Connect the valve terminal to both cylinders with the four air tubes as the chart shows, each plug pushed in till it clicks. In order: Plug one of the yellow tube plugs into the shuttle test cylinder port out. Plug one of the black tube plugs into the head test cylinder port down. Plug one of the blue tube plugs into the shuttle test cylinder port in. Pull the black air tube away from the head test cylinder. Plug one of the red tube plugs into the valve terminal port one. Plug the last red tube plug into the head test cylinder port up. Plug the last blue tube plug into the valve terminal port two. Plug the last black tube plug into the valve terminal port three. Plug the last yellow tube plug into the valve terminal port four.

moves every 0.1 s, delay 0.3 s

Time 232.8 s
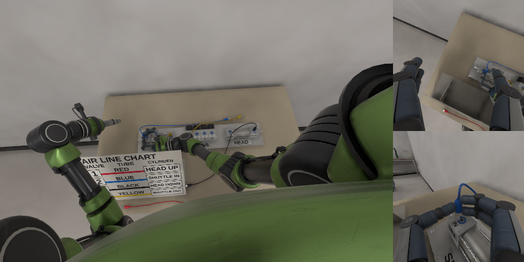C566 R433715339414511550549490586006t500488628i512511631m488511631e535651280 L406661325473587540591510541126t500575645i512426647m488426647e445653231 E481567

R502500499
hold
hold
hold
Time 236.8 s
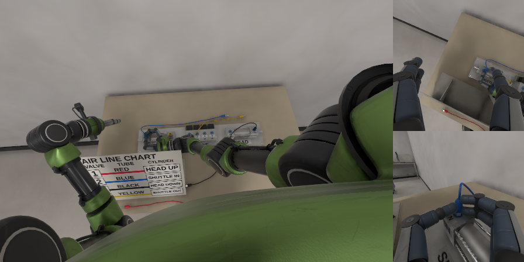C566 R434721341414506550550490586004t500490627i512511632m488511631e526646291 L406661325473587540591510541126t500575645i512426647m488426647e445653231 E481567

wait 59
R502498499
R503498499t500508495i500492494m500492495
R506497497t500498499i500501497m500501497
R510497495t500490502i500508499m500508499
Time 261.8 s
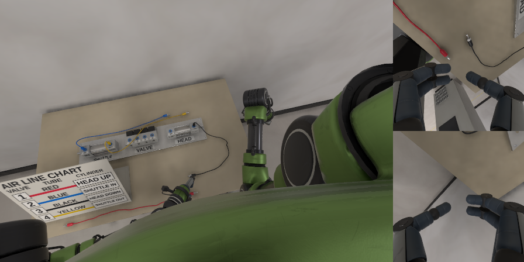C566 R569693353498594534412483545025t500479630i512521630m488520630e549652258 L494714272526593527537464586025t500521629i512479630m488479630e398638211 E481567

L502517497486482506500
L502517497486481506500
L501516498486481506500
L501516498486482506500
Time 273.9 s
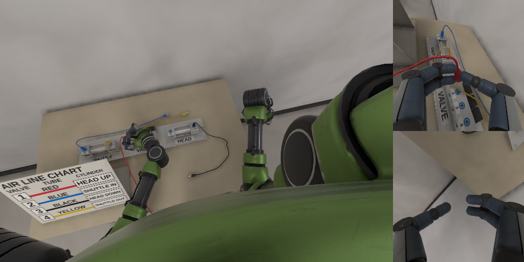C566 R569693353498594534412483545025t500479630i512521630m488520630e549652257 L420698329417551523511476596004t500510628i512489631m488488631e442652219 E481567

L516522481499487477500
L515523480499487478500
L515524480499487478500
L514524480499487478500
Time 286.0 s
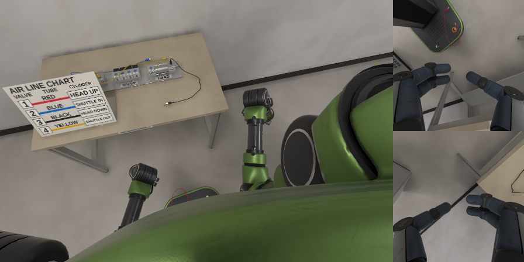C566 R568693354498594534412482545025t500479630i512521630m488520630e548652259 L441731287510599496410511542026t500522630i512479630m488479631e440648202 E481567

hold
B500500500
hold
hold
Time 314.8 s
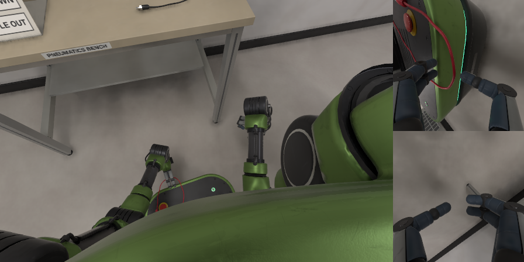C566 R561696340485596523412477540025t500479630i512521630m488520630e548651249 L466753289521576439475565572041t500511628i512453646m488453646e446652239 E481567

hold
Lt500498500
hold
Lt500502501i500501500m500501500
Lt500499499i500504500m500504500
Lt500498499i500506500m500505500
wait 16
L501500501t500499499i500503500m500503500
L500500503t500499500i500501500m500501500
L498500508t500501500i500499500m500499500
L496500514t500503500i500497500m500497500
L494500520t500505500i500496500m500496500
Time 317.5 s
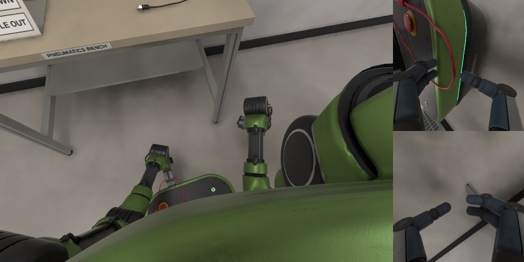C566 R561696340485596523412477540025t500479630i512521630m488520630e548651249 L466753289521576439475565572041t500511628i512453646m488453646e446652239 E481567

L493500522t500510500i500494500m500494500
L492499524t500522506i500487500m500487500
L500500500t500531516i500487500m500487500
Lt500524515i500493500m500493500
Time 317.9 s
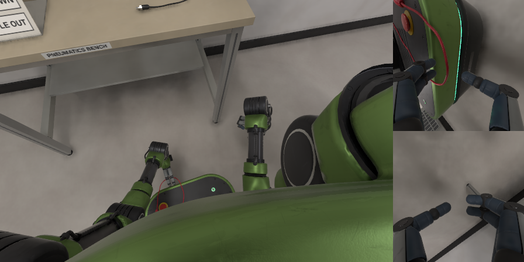C566 R561696340485596523412477540025t500479630i512521630m488520630e548651249 L465753293521576439475565572048t500515628i512450646m488450646e447652242 E481567

L504500488i500501500m500501500
Lt500506503i500505500m500505500
Li500506500m500506500
Li500507500m500507500
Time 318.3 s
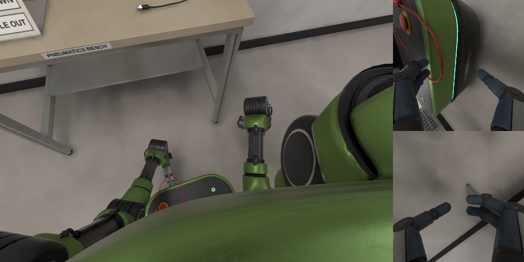C566 R561696340485596523412477540025t500479630i512521630m488520630e548651249 L465753295521577439475564572090t500545643i512438646m488438646e447652245 E481567

Li500507500m500507500
L498499504i500507500m500507500
L496498508t500498500
L496498511i500506500m500506500
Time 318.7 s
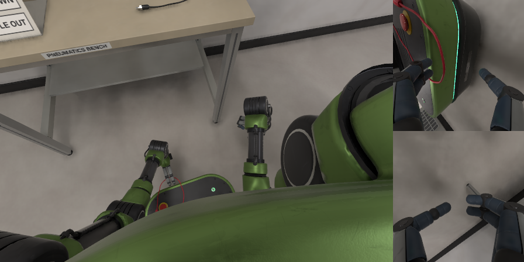C566 R561696340485596523412477540025t500479630i512521630m488520630e548651249 L465753294521577439475564573085t500548645i512446646m488446646e447652244 E481567

L496498510t500497500i500502500m500502500
L498499506t500493500i500505500m500505500
Lt500500501i500502500m500502500
Lt500502500
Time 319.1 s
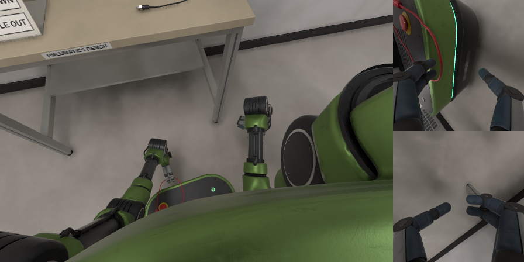C566 R561696340485596523412477540025t500479630i512521630m488520630e548651249 L464752297521577439475564572078t500547645i512452646m488452646e447651246 E481567

Lt500497495m500505497
Lt500495494
Lt500494493m500504498
Lt500499501i500503501m500503500
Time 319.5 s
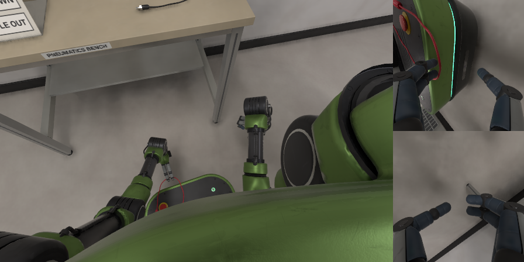C566 R561696340485596523412477540025t500479630i512521630m488520630e548651249 L464752298521577439475564572075t500546645i512454646m488454646e447651247 E481567

Lt500496501i500507500m500506499
Lt500500499i500501500m500502500
Lt500496498i500503500m500504500
Lt500497498i500504500m500504500
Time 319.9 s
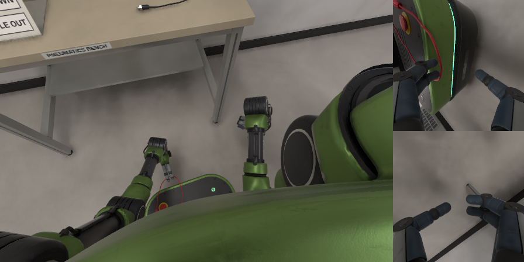C566 R561696340485596523412477540025t500479630i512521630m488520630e548651249 L464752298521577439475564572066t500540641i512455647m488458644e447651247 E481567

Lt500497499
Lt500498499
L500500500500500500500t500502500i500502500m500502500
Lt500499499i500505500m500504499
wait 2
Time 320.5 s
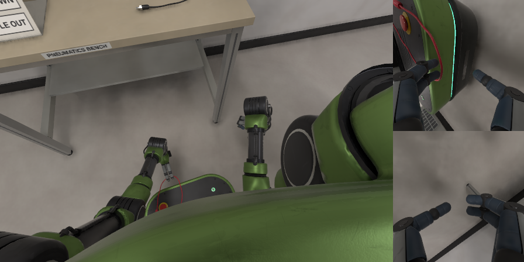C566 R561696340485596523412477540025t500479630i512521630m488520630e548651249 L464752298521576439475565572061t500535638i512455646m488458644e447651247 E481567

Lt500503500i500501500m500501500
Lt500500499i500504500m500503500
Li500505500m500504500
Lt500498499
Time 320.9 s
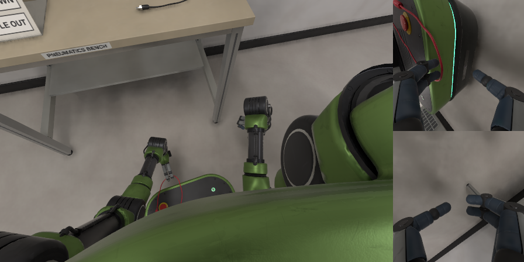C566 R561696340485596523412477540025t500479630i512521630m488520630e548651249 L464752298521576439475565572061t500536638i512456647m488459643e447651248 E481567

Li500505499m500504499
Li500505499
Lt500501500i500502500m500502500
Lt500499499i500504500m500503500
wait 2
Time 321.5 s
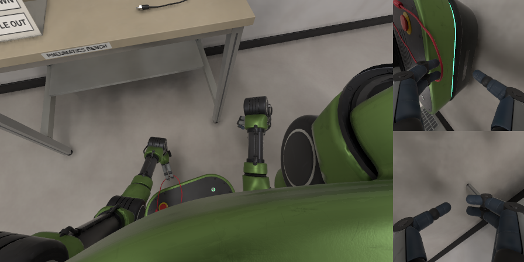C566 R561696340485596523412477540025t500479630i512521630m488520630e548651249 L464752298521576439475565572058t500534636i512457646m488460643e447651248 E481567

Lt500500495i500499500m500499500
Lt500499494
L499500501
Lt500501501i500503499m500502499
Lt500498501i500507498m500506498
L500500500t500499499i500503500m500502500
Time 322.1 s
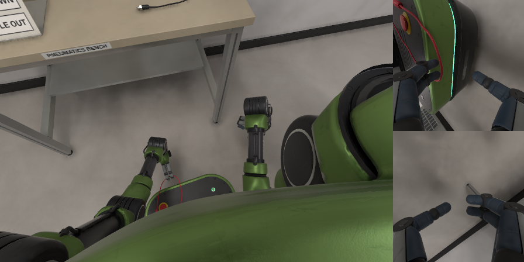C566 R561696340485596523412477540025t500479630i512521630m488520630e548651249 L464752298521576439475565572058t500533631i512456646m488459643e447651248 E481567

Lt500496497i500504500m500503500
Li500503501
Lt500496498i500505498m500505498
Lt500498500i500502500m500502500
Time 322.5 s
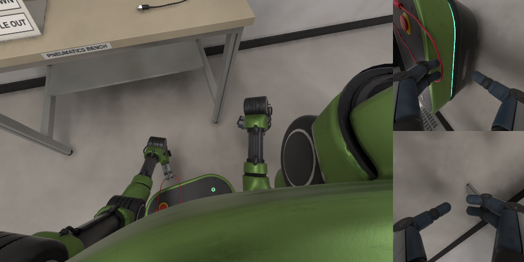C566 R561696340485596523412477540025t500479630i512521630m488520630e548651249 L463752298521576439475565572055t500532631i512458645m488460642e447651248 E481567

Lt500497499i500504499m500503499
Lt500500501i500501500m500500499
Lt500498499i500504499m500503499
Lt500498499
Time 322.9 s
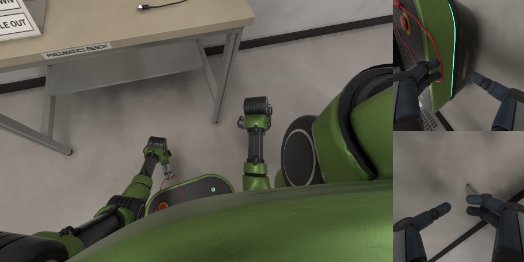C566 R561696340485596523412477540025t500479630i512521630m488520630e548651249 L463752298521576439475565572051t500528629i512458645m488461642e447651248 E481567

Lt500498500i500502500m500501500
Lt500498500i500504500m500503500
Lt500498500i500504499m500503499
Lt500499500i500502499m500502499
Lt500498500i500504499m500504499
Lt500499501i500502500m500501500
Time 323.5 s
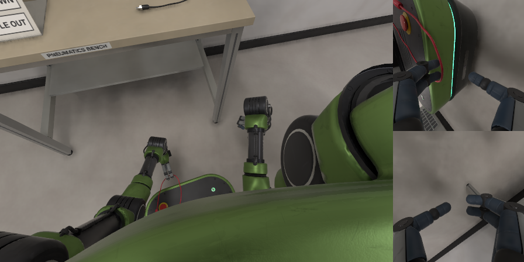C566 R561696340485596523412477540025t500479630i512521630m488520630e548651249 L463752298521576439475565572048t500525628i512458644m488461641e447651248 E481567

Lt500498500i500504500m500503500
Lt500499500i500502499m500502499
Lt500498499i500504499m500504499
L499500503t500499500i500502500m500501500
L498500506t500509501i500509490m500508490
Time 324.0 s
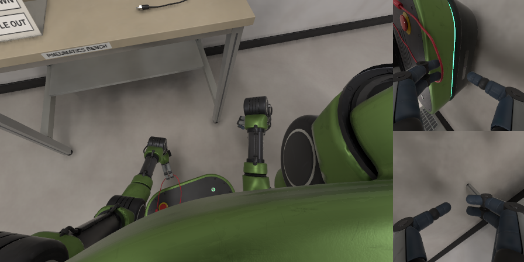C566 R561696340485596523412477540025t500479630i512521630m488520630e548651249 L463752298521576439475565572046t500523629i512459644m488462640e447651248 E481567

L496501511i500511484m500509488
L495502514i500510484m500507489
L494503516i500503494m500501497
L495504516i500499501m500499501
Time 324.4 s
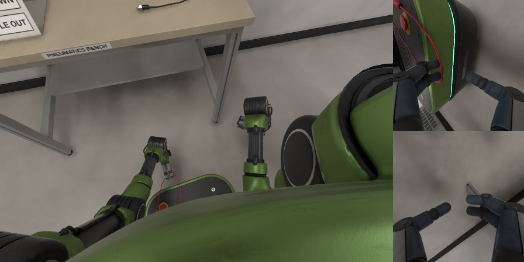C566 R561696340485596523412477540025t500479630i512521630m488520630e548651249 L463752299521576439475565572044t500523629i512461642m488464638e447651249 E481567

L496503511m500499502
hold
Li500500501
hold
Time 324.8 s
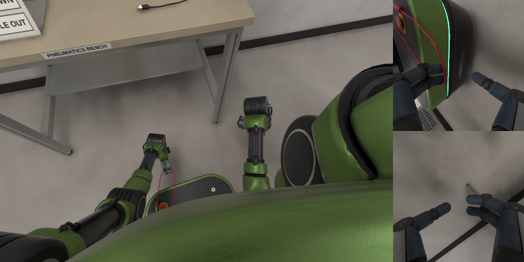C566 R561696340485596523412477540025t500479630i512521630m488520630e548651249 L462753303521576439475565572044t500531629i512470628m488470629e447649255 E481567

hold
hold
hold
L500500500
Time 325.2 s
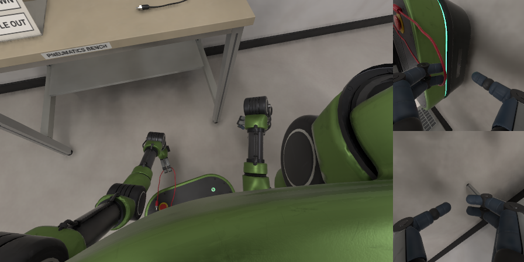C566 R561696340485596523412477540025t500479630i512521630m488520630e548651249 L461754305521576439475565572045t500531629i512469630m488469630e447649257 E481567

L500500501
hold
hold
hold
hold
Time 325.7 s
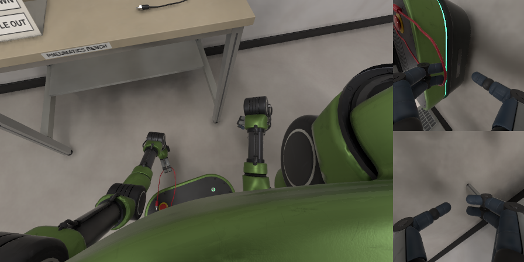C566 R561696340485596523412477540025t500479630i512521630m488520630e548651249 L461754305521576439475565572045t500531629i512469630m488469630e447649257 E481567

hold
L501500497
L502501494t500496500i500504500m500504500
L503505490t500498500i500502500m500502500
L503508489t500492497i500506498m500505498
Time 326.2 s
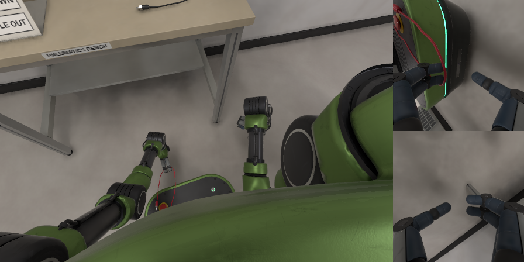C566 R561696340485596523412477540025t500479630i512521630m488520630e548651249 L461754305521576439475565572045t500531629i512469630m488469630e447649257 E481567

L502508492t500498500i500501500m500501500
Lt500493498i500505499m500505499
L501501499t500502501i500500501m500501501
Lt500498501i500503501m500503501
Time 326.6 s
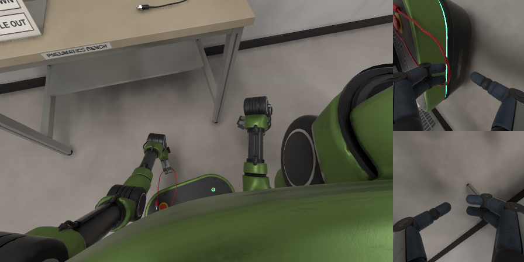C566 R561696340485596523412477540025t500479630i512521630m488520630e548651249 L462755303521576439475565572038t500528629i512472630m488472630e447649256 E481567

Lt500497502i500504501m500504501
L500500499t500496501
Lt500495500i500505500m500505500
Lt500496500i500505500m500505500
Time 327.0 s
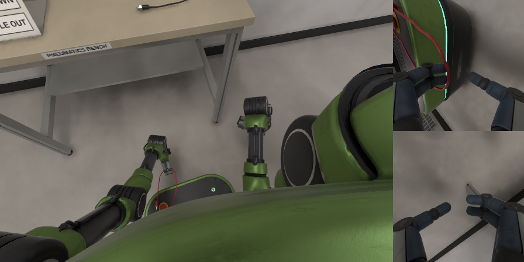C566 R561696340485596523412477540025t500479630i512521630m488520630e548651249 L462756302521576439475565572033t500525629i512475630m488475630e448649256 E481567

Lt500499500i500501500m500501500
Lt500496498i500503499m500503499
Lt500499500i500502500m500502500
Lt500497498i500503499m500503499
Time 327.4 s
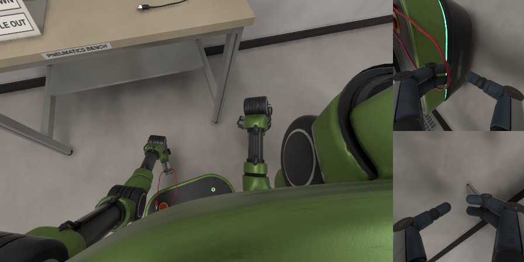C566 R561696340485596523412477540025t500479630i512521630m488520630e548651249 L462756302521576439475565572022t500519629i512480631m488480630e448649256 E481567

Lt500498501i500503500m500502500
Lt500496501i500505501m500504501
Li500504501m500504501
Lt500496500i500505500m500504500
Lt500495500i500506500m500505500
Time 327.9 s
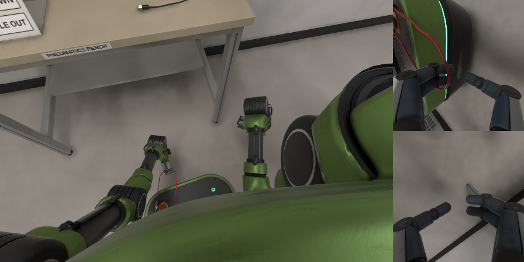C566 R561696340485596523412477540025t500479630i512521630m488520630e548651249 L462756302521576439475565572015t500516629i512484630m488484630e448649256 E481567

Lt500495500m500505500
Lt500495500i500505500m500505500
L500499500t500495500i500505500m500505500
L499495503t500499499i500502499m500501499
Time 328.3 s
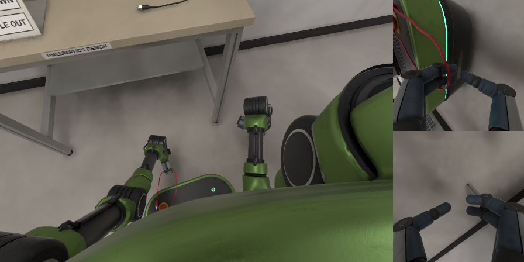C566 R561696340485596523412477540025t500479630i512521630m488520630e548651249 L462756302521576439475565572004t500511629i512490631m488489631e448649256 E481567

L498490506t500493496i500506497m500506497
L497481510t500488492i500510494m500509495
L496472512t500486490i500511493m500511494
L495461513i500510494
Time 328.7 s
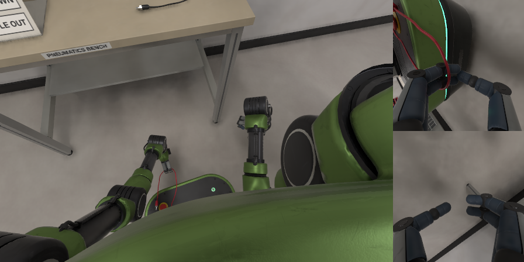C566 R561696340485596523412477540025t500479630i512521630m488520630e548651249 L462755303521576439475565572000t500506628i512495630m488494630e448649255 E481567

L495455512i500510494m500509495
L496456510t500491493
L497462507
L498474504i500509495
